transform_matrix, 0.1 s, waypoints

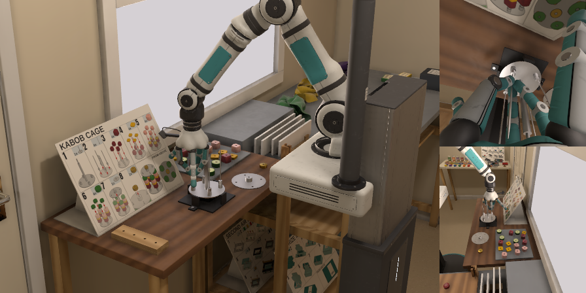R 501 110 970, 0 0 -100, -57 -82 0, 0, tips 0 -8 147, 110 -36 132, 5 6 147, -6 7 147, -105 -35 136. Base. Camera -640 1687 1918, 50 -76 -41, -84 -55 0
matrix: 0.821 -0.571 0.000 0.501 -0.571 -0.821 -0.001 0.110 0.001 0.001 -1.000 0.970; gripper: 0.000; thumb: 0.000 -0.008 0.147; index: 0.110 -0.036 0.132; middle: 0.005 0.006 0.147; ring: -0.006 0.007 0.147; little: -0.105 -0.035 0.136
base: 0.000 0.000 0.000

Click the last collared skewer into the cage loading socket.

matrix: 0.829 -0.559 -0.005 0.501 -0.559 -0.829 -0.001 0.111 -0.004 0.004 -1.000 0.970; middle: 0.004 0.005 0.146; little: -0.105 -0.035 0.135
